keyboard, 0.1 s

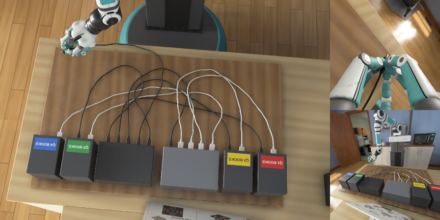R -354 1323 676, -69 70 -19, -4 22 97, 7, tips 0 -11 143, 8 -3 142, 5 7 142, -5 14 145, -11 -8 144. Base. Camera 1412, 0 95 31, 100 0 0

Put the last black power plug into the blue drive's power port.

> a1 r14 s2 q4 x7
